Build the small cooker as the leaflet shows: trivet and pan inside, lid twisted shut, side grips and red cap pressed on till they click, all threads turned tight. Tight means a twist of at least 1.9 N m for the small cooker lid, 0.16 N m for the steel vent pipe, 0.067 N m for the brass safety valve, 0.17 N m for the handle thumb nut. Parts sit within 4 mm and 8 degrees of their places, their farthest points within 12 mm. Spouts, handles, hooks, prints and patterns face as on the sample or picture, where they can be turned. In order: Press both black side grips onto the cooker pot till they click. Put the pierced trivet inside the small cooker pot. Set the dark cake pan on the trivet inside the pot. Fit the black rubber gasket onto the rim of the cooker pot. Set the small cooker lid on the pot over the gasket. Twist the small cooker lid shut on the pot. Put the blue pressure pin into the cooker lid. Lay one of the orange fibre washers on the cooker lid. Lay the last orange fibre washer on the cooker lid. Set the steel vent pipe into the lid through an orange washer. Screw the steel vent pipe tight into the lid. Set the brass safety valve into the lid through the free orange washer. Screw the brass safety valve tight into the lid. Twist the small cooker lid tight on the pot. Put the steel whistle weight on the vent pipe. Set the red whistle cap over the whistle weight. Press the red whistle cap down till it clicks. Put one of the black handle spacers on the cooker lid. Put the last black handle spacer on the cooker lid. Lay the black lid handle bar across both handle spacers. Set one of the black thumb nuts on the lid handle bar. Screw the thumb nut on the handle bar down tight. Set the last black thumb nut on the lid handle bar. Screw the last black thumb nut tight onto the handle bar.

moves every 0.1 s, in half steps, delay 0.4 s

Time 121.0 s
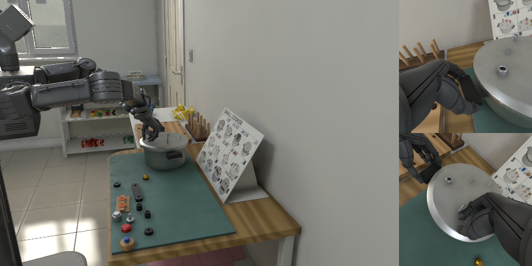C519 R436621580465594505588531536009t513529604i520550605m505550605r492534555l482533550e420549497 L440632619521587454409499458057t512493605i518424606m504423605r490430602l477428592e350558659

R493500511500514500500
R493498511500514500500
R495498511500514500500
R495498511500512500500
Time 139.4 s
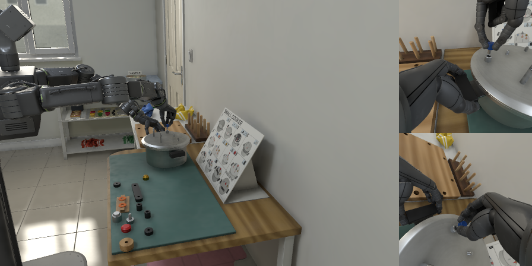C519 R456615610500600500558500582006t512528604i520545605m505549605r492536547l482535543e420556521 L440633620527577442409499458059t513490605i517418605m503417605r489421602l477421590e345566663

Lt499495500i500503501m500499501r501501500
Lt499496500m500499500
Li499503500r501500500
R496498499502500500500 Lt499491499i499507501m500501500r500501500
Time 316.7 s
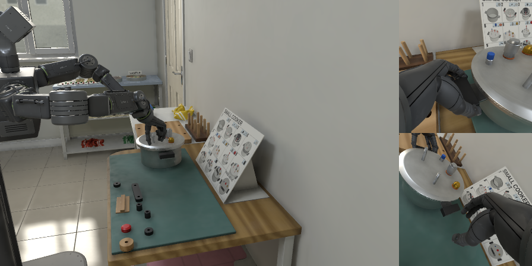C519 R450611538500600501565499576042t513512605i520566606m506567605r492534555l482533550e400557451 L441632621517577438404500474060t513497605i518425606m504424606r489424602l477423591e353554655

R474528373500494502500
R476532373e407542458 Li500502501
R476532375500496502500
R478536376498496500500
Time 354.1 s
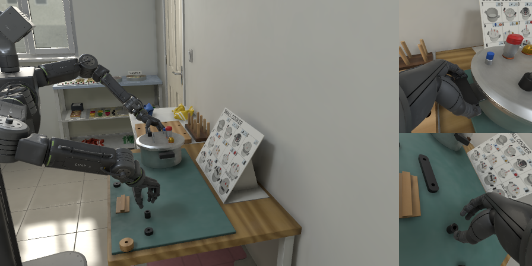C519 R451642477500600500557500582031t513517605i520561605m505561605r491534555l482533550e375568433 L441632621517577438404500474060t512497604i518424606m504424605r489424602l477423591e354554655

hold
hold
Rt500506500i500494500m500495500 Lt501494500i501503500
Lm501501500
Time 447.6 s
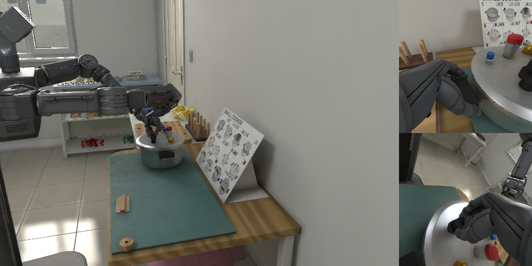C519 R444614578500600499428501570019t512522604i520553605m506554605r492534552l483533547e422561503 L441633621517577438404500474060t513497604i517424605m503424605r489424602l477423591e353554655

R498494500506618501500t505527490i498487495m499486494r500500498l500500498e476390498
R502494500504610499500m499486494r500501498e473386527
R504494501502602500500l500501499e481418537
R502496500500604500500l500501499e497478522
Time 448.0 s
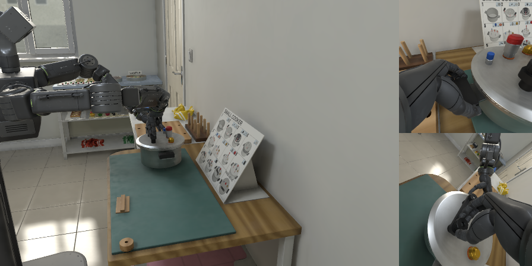C519 R444614578501600498487502599019t511521604i520553605m505554605r492534550l482534545e419551489 L441632621517577438404500474060t513497605i518424606m503424606r489424602l477423591e353554655

R500496498502614499500e510518521 Li500504500
R497496495503628497500t503527490r500501499l500501499 Lt500495500m500502499
R493498496503638497500
R493498496501642496500t501514496i499493498m500493497e503498601
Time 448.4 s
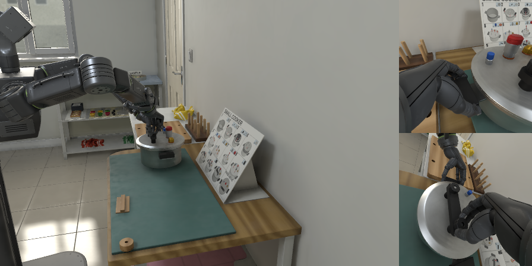C519 R444614578499600499548502588019t513521604i520553605m505553605r492534548l482534544e416537493 L441632621517576438404500474060t513497605i518424606m503424606r489424602l477423591e353554655

R494500499500644498500t500499500i500499500m500499500r500499501l500499501e486472630
R496498499499618498500t500498500i499500500m500500499e475460626 Li500503500m500502500
R496496499499574498500t500498500i500501500m500501500e475464589
R495494497498508500500t500500499i500499500m500499500e485474527 Lt500495500
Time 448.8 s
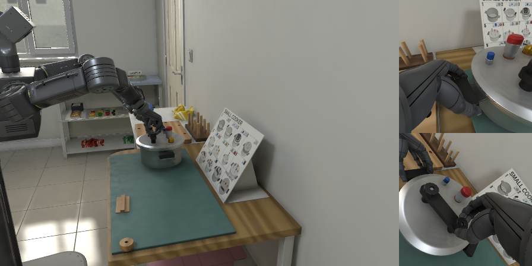C519 R444614578499600500597501524019t513522604i520554605m505554605r492535547l482535543e418539501 L441633621517577438404500474060t513497605i518425606m503424605r489424602l477423591e353554655

R493490496498442501500t500499500i500500499m500499500e500486457
R495488497500392502500t500494500i500507499m500506499r500500501l500500501e518522395
R499490498500368500500t500492501i500511500m500511499r500499502e522542372 Li500503499
R502492499502362499500i500511500m500511499r500500505l501499504
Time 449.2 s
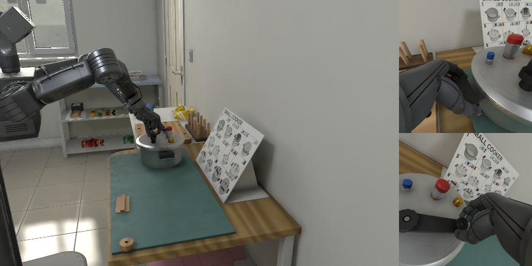C519 R444613578500600501597500474023t513520604i520556605m505557606r492534548l481534544e414533516 L441633621517576438404500474060t513497605i518424605m503424605r489424602l477423591e353554655

R506492501502366499500t500497500i500504500m501505500r500500503l500500503e509550399
R504494501502372499500m501500500r500499503l500500503e505546425
R499496498502378499500r500500502 Li499503501
R495498497502382499500r500500503l501499503e510568459
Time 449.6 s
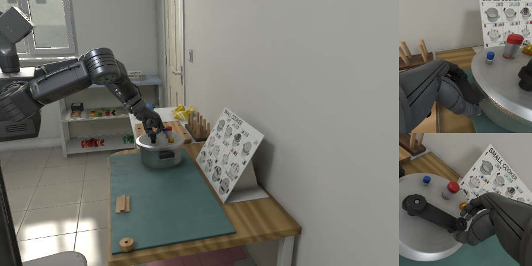C519 R444612578499600499595501532038t513514604i520564605m505565605r492534550l481534545e417537499 L441632621517577438404500474060t513497605i518424605m503424605r489424602l477423591e353554655

R492498498504382501500m500499500l501499502
R492500500504376501500t500503500i500497500m500497500
R494502501503368503500t500506500m500498500
R496506501503360503500t499500500i500499500m499500500
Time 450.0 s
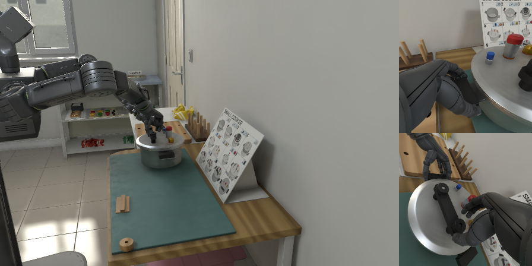C519 R444612578500600498541502591041t513512604i520566605m506567605r492533554l482533549e417544488 L441632621517577438404500474060t513497605i517424605m503424605r489424602l477423591e353554655

R500508500503356503500t500504500i500496500m500495500e516558606
R500508500503368503500t500504500i500496500e507524619 Li500503501
R500504500503410503500i500496500e503502593 Lm501502501
R498500500502454500500t500504500i500496500m500495500
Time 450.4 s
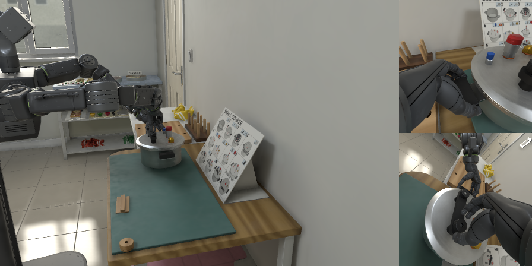C519 R443612577500600498479502598035t513516604i520564605m506565605r492533555l482533550e421559491 L441632621517577438404500474060t512497605i517424605m503424605r489424602l477423591e353554655

Rt500503500i500496500 Lt500495500i501503500
Rt500504500i500496500m500495500 Lm500502500
Rt500499500i500496500m500495500
R498498500500502500500i500496500m500501500 Lm500502499
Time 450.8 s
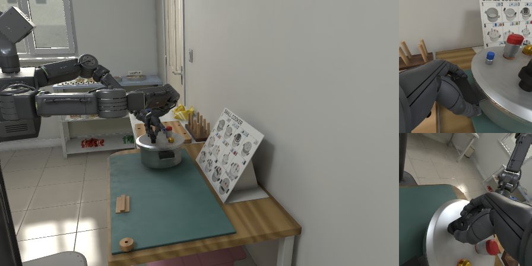C519 R444614578499600500423499563028t513519604i520560605m506560605r492533555l482533550e422562505 L441632621517577438404500474060t513497604i517424606m504424606r489424602l477423591e353554655

R496498499500534500500t500507499i499498500m500497499 Li500503500
R494498501498580500500t501519495i499493498m499492497r500500498l500500498
R492496500499618498500t502525492i498490496m499489495e492464404
R492496500500636498500t503522493m500491496r500500497e485444406
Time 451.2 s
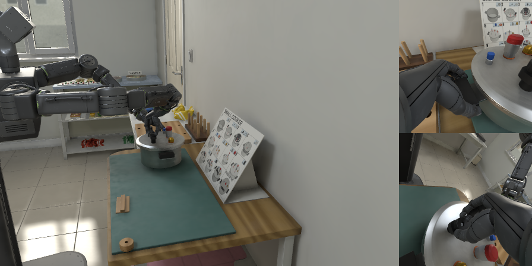C519 R444614578500600500420500560023t513520605i520556605m506556606r492533555l482533550e422562506 L441632621517577438404500473060t513497604i518424606m504424606r489424602l477423591e353554655

R494494501504634499500t504524492i499489497m500490496l501500498e481426432 Li499503500
R496494501506624501500t505526490i499488496m500489495r500500498
R498494500506614501500t506527490m499488495r500500498l500500498e473384508
R502494500504606501500r499500498l500500498e475390535 Lm499501500
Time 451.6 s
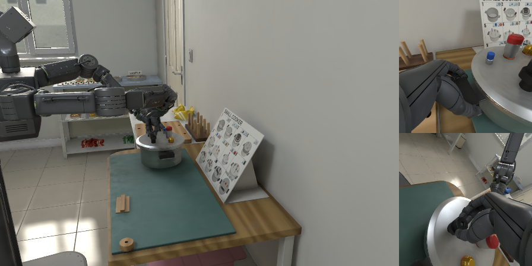C519 R444614578501600498455502589019t511522604i519554605m505554605r492533554l482533548e421557493 L441633621517577438404500474060t513498604i518425605m504425605r489424602l477423591e353554655

R503494503502600500500r499500498e485430538 Lt500494500
R500496502500606500500e503496523 Li500502499
R496496499500618498500r500501498l500501498 Li500503500m500502500
R495496497501630496500
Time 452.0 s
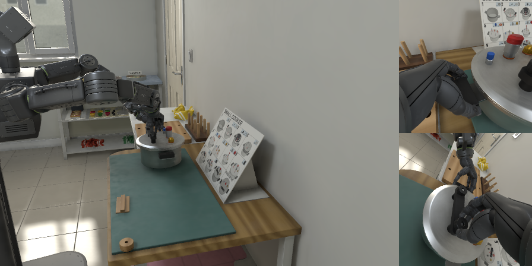C519 R444614578500600499525501597018t511523604i520554605m505554605r492533551l483533546e417540490 L441632621517577438404500474060t512498604i517425605m504424605r489424602l477423591e353554655

R492496498501638494500t504522492i498489496m500491496
R494498501501642496500t501509498i499495499m500496499r500500501l500500501e501496611
R496498501499642496500t499499500i500499500m500499500r500499501e483470636 Lt501495501m501502500
R498498501499606498500t499498500i500500499m500501500e474462619 Li501503500
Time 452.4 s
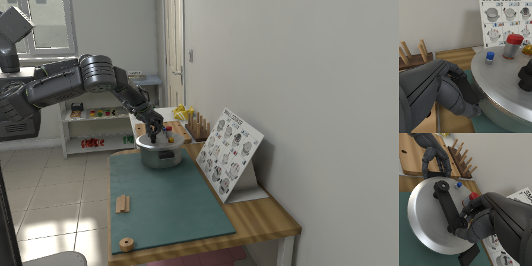C519 R444614577498600499583502555018t513523604i521555605m504554605r492534548l482534544e417539495 L441632621517577438404500474060t512497604i517424605m503424605r489424602l477423591e353554655

R498496501t499500500i500499500m500499500l500499500
R496492499499486498500t501500500i499500500m500500499e488474507
R495488497499424498500t501498500i500502500m500501499e506496438
R497486497500382500500t501491500i500509500m500508499r500500502l501500501e520528386
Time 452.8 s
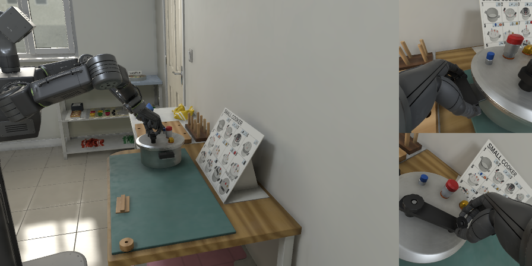C519 R444614577499600501599501488021t512522604i521556605m504555605r492533549l482534545e416535513 L441632621517577438404500474060t512497604i517424605m503424605r489424602l477423591e353554655

R500490498500364500500i499512500m501511500r500500503l501499502 Li499503501
R506492499502364499500i499508500m502511500l500500504 Lm499502500
R508492502502368499500t500498500i499502500m501503500r500500502l500500503e507548407 Lt500495500
R502494500502374499500i500498500r500500502l500500502
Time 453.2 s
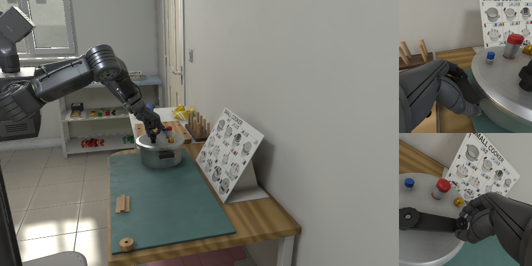C519 R444613578499600500600500498025t512520604i521558605m504558605r492533549l482533545e415534508 L441633621517577438404500474060t513497605i518424605m504424605r489424602l477423591e353554655

R497496497502380499500l500500502
R495498497502382499500m500499500r500500501e511574463
R492498500504380499500r500500501
R492502500504374501500r500501502
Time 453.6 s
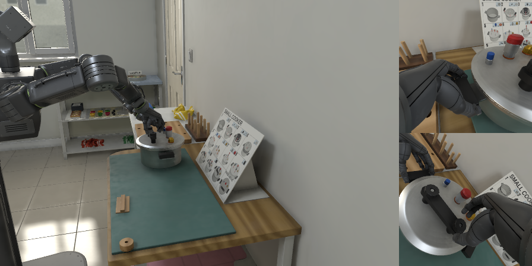C519 R444612578499600498566502575042t512512605i520567605m505567605r492533553l482532548e417541491 L441632621517577438404500474060t513497605i517424606m503424605r489424602l477423591e353554655

R494504501503366503500t501508499i500496500m500497500r500501501 Lt500496500i500504500
R498506500503358503500t500502500i500498500m500498500
R500510500503354503500t500504500i500495500m500496500e514546614 Lm501503500e505500495
R500508498503378503500t500504500i500495500m500496500e506512614
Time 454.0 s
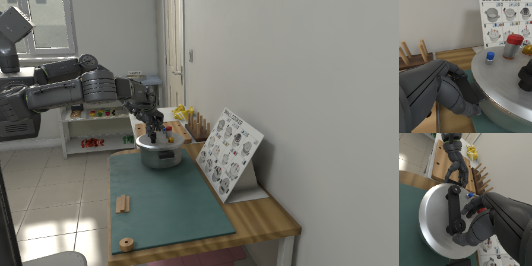C519 R443612578500600498512502599041t512512605i520566605m505566605r492533554l482533550e419553487 L441632621517577438404500474060t513497605i517424606m503424605r489424602l477423591e353554655

R498502500502424500500t500504500i500495500m500496500
R498498500t500504500i500495500m500496500 Li500503499
Rt500503500i500495500m500496500
Rt500504500i500495500m500496500 Lt500495500m500502499
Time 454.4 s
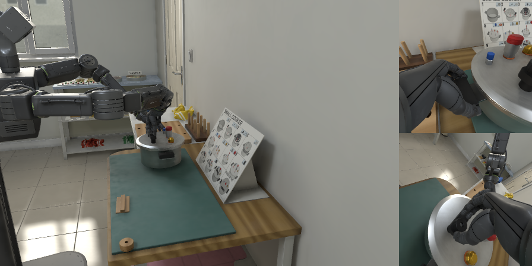C519 R444613577500600499437501577033t513517604i520562605m505563605r492534555l482533550e422562501 L441632621517577438404500473060t512498604i517425606m503424605r489424602l477423591e353554655

R499498498500500500500t500499500i500499500m500496501 Lt500495500i500503500
Rm500496500
Rt500508498i499494498m500498499 Li500503501m499502500
R499500498500506500500t501518495i499490497m500494497r500500498l501501498
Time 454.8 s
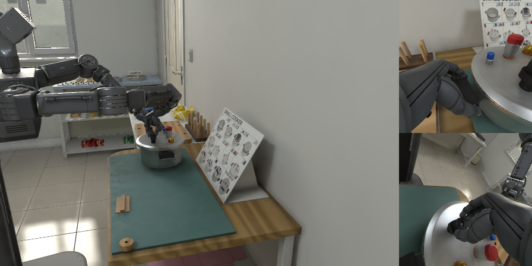C519 R444614578500600500420500561023t513521605i520556606m505558605r492534555l482533550e422561506 L441632621517577438404500474060t513497604i518424605m504424605r489424602l477423591e353554655

R496500499500530500500t501518495i499489497m500493497
R496498499500560500500t502519494i498488496m500491496r500500497l501500498
R496498501500582500500i498489497l500500498
R496498499500592500500r500500498l500500498e491474424
R496498499500596500500t503520494r500500498l500500498
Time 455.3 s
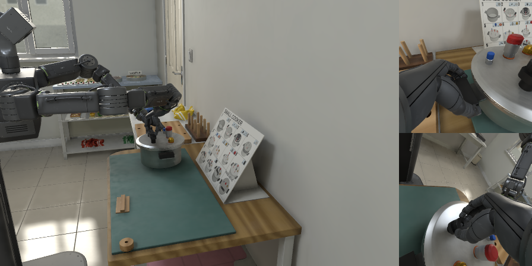C519 R444614578500600500422500562020t512523604i521555605m505556605r492534554l482533549e422561505 L441632621517577438404500474060t513497604i518424605m503424605r489424602l477423591e353554655

R496498499500596498500t504523492i497488496m499490496r500500498l500500498 Lm501502501
R496498499502596499500t504526490i497486495m499489495r500500498e484438461
R498498500502596499500t505526490m500488495r500500498l500501498 Lt500495501
R500496500502596500500i497485495r500501498e485428501
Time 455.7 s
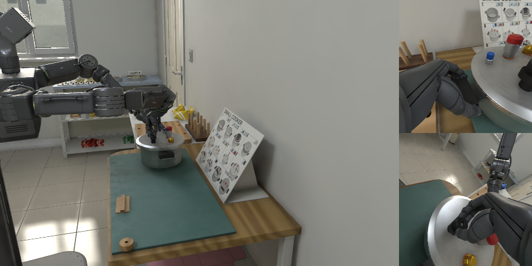C519 R444614578500600499457501590019t512523604i521554605m505555605r492534551l482533546e421558493 L441632621517577438404500474060t512497604i518424605m503424605r489424602l477423591e353554655

R501496502502594500500e491452512
R500498502502596500500e498484510 Lm500503499
R500498500502596500500
R500498498502598499500r499501499l500501499
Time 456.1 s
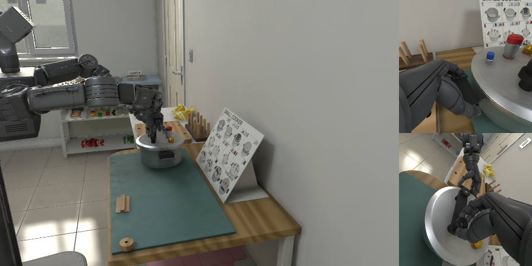C519 R444614578501600499512501599018t512523604i521554605m505555604r492534549l482534544e418546488 L441632621517577438404500473060t512497605i518424605m504424606r489424602l477423591e353554655

R499498498502598499500
R497498497500598498500
R494498499500596498500e505490569
R494498499500596498500e500482580 Lt500495500
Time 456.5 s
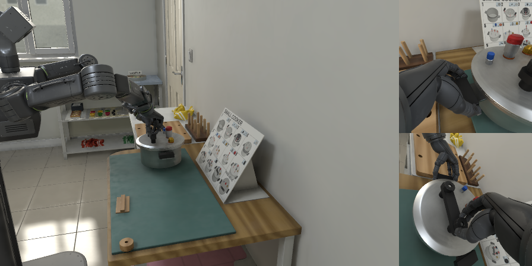C519 R444614578499600499562501578019t514523604i520554606m506555604r492535548l482534543e418543490 L441632621517577438404500474060t513497605i518424605m504424605r489424602l477423591e353554655

R494498499500596498500t501520493i498488496m499492497r500501500e493472591
R496500499500596500500t500507498i500496499m500497499e484462605 Lm499502500
R496500499498592500500t500499500i500501500m501500500r500499500e475454607
R498498500498566500500t500498500m500501500r500499500e475460582
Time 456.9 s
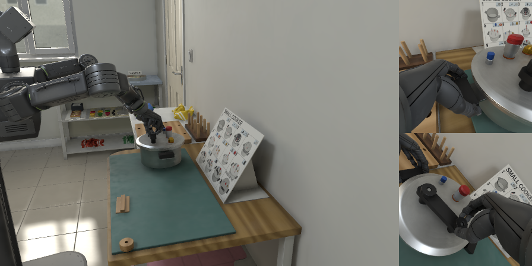C519 R444614578499600500594501533019t514523604i520554606m506555604r491535547l482535543e418542500 L441632621517577438404500474060t513497605i518424605m504424605r489424602l477423591e353553655

R498496500500526500500t501500500m500499500 Lt501495500
R497492497500466500500t501500500i499500500m500500499e491476484 Lm500502500
R495488497500412500500t501496500i499503500m500503500e507496426
R497488497500376500500t499490500i500511499m500511500r500500501l500499503e519530381
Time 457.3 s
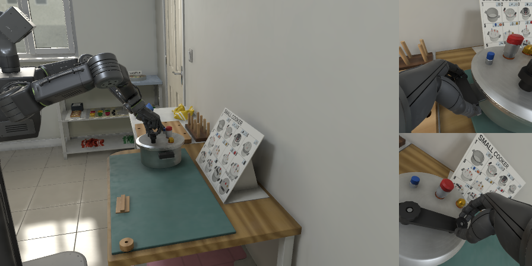C519 R444614578500600500598500480022t514522604i520556606m506557605r491535547l482535543e415535515 L441632621517577438404500474060t513497605i518424605m503424605r489424602l477423591e353554655

R500490498500362500500t498491500r500499505e520548371
R506492499502362500500t499495500i500506499m500504500l501498505e512548388 Lt500496500
R506492501502368500500t499499500i500501500l500500503e507548409 Lm501503500
R502494500502376499500i500499500r500500502l500500502
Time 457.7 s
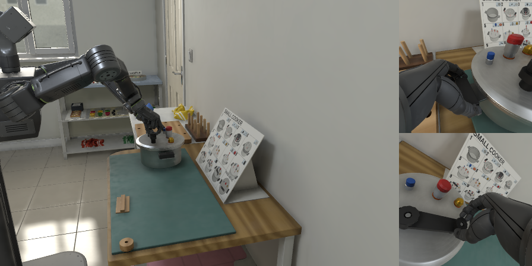C519 R444613578500600500600500502027t515519604i519559606m506560605r491535547l482535543e415534507 L441632621517577438404500474060t513497605i518424605m503424605r489424602l477423591e353554655

R496496499504380499500r500500502l500500501 Li499504501
R494498499504380499500m499500500l500500501e512580466
R492498500504378499500t500501500i500499500m499499500r500500503l501499502 Lm500502500
R494500501504372501500t500503500r500500502
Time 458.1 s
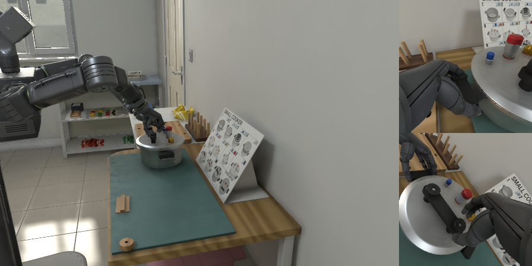C519 R444612578499600498570502572041t513512604i520567605m506566605r492534552l482534548e417541491 L441632621517577438404500474060t513497604i518424605m503424605r489424602l477423591e353554655

R496504501503366503500t500510499i500495500m500495499r500501500l501500500
R498506500503358503500t500503500i500497500m500497500r500500501l500500501 Li500503500
R500510498503356503500t500504500i500495500m500496500e512538618 Lt500495500e505500495
R500506498503388503500t500502500i500496500m500496500r500500501e506508608
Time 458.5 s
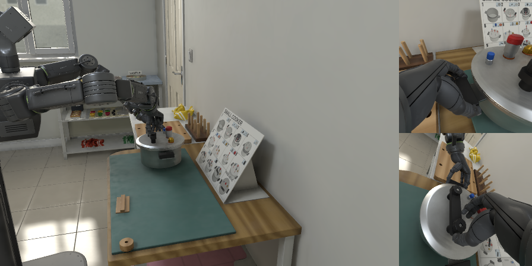C519 R443612578501600498498502600039t513513604i520566605m505566605r492534555l482533550e419554487 L441632621517577438404500473060t513497604i517424606m503424605r489424602l477423591e353554655

R500502500504434501500t500503500i500496500m500496500 Li501503499
Rt500503500i500496500m500496500l500500499
R499498498t499498500i500496500m500496500
Ri500496500m500496500
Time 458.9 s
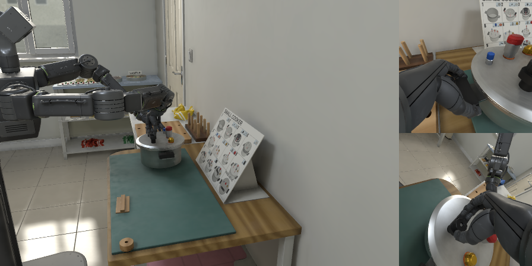C519 R444614578500600499428500570028t513519604i520560605m505560605r492534556l482533551e422562502 L441632621517577438404500473060t513498604i517425606m503424605r489424602l477423591e353554655

Ri500496500m500496500
R498498500498510500500t500505500i500498500m500499500r500500499
R496498499500536500500t501516497i499494498m500495498r500500498l501500499 Li500503501
R496496499500566500500t503525492i498489496m500490495r500500497l501500498
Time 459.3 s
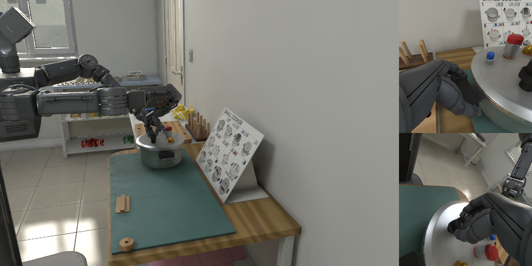C519 R444614578500600500420499561024t513519604i520556605m505556605r492534556l482533550e422562506 L441632621517577438404500473060t513497604i518424605m503424605r489424602l477423591e353554655

R494496499500586500500t503526490i498487495m500488494e495482425 Li499503501
R496496499500594500500t503527490i498486495m499487495r500500498l501500498
R496496499502594500500r500500498l500500498e488462436
R496496499502596499500r500500498l500500498 Li500503500
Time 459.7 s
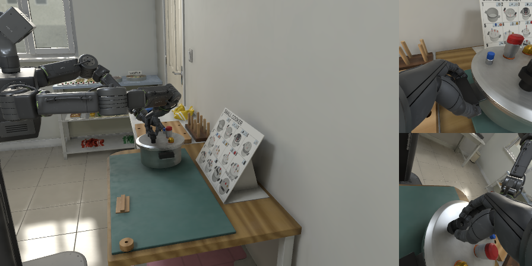C519 R444614578500600500428500569020t512521604i520554605m505555605r492534555l482533549e422561501 L441633621517577438404500474060t513497604i518424605m504424605r489424602l477423591e353554655

R496496499502596500500r500500498l500500498e484432470 Lt500494501
R498496500502596500500
R500496500502596500500r500500498l500501498e485432501 Lt501494501
R502496500502594500500e492460508 Lm500502499
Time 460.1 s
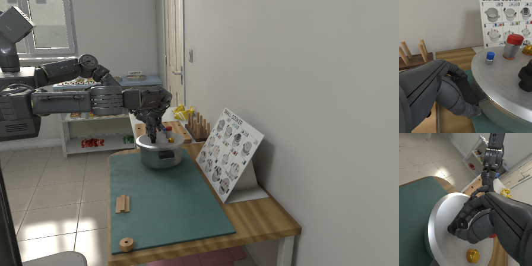C519 R444614578500600499473501596018t512522604i520553605m504554605r492534552l482533547e420555490 L441632621517577438404500473060t512497604i517424606m503424605r489424602l477423591e353554655

R502496500502596500500e500492510
R502496500502596500500r500501498l500501499
R500496498502598499500
R499496498502598499500
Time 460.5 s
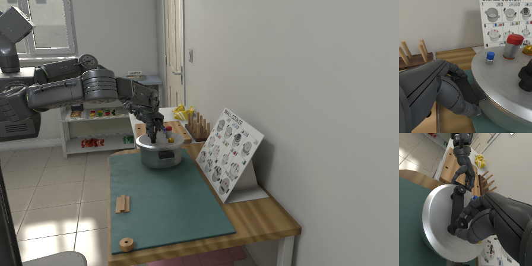C519 R444614578500600499535501594018t512522604i520554605m504554605r492534549l482534544e417544488 L441632621517577438404500474060t513497605i518424605m503424605r489424602l477423591e353554655

R497496497500598498500 Lt500495500m500502500
R497498497500596498500e504486571
R494498499500596498500m500487494r499501499e499480582
R494498499500596498500t502517494i499491497m500491496r500501500e491466592 Lm500502501
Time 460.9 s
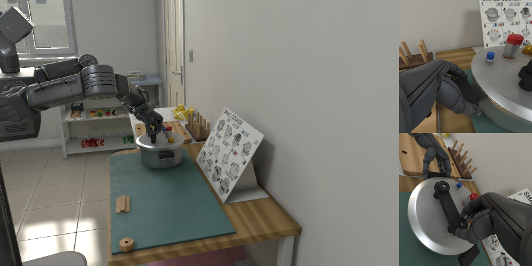C519 R444614578499600500579501561018t512522604i520554605m504554605r492535548l482535543e418544492 L441632621517577438404500474060t513497605i518424605m503424605r489424602l477423591e353554655

R496498499500596500500t500504499i500498499m500498499r501500500e482460605 Lt500495500
R497498497498586500500t500499500i500501500m500501500r500499500e474454603 Li500503500
R499496498498558500500t500498500m500501500e476462575
R499494498500514500500
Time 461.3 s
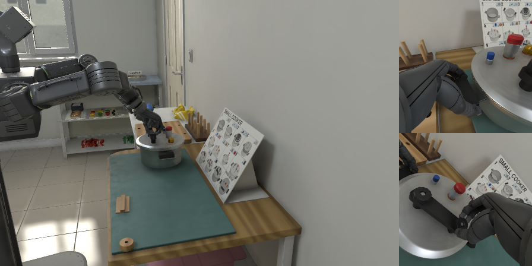C519 R444614578500600500599500517018t512523604i520554605m504554605r492535547l482535543e418541504 L441633621517577438404500474060t513497605i518424605m503424605r489424602l477423591e353554655

R497490497500454500500t500499500i499500500e494478472
R495488497500404500500t500495500i499505500m500504500r500500501l500500501e509502416
R497488497500372500500t500492500i499511500m500509500r500499502e520536377
R502490499502362500500i500510500m501508500r500499504l500498504 Lm500502499
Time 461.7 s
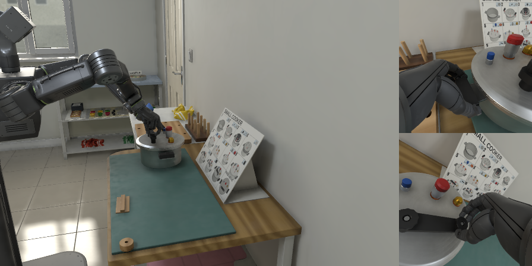C519 R444614578500600500596500474023t512521604i521556605m504557605r492534547l482535543e415534516 L441632621517576438404500474060t513497605i518424605m503424606r489424602l477423591e353554655

R508492500502364500500i500505500l500499503
R506494501502370499500e505546417
R500494502502376499500i500499500r500501503l501499502 Lt500495500
R494496499504380499500r500501503l501499503e509564453
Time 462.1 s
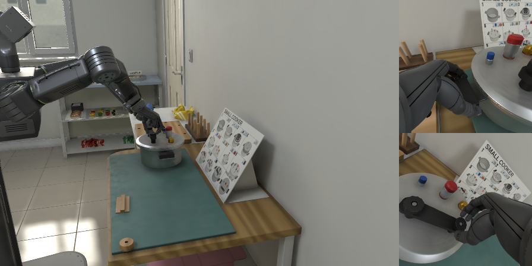C519 R443612578499600499597501525035t512515604i519564605m504563605r492534549l482535544e417536500 L441632621517577438404500474060t513497605i518424605m503424606r489424602l477423591e353554655

R492496498504380499500r500501503e514586468
R492498500504378501500t500503501i500498500m500498500r500500502l500500502
R494502501504370501500t501506500i500497500m500497499
R496506501503362503500t500501500i500498500m500498500
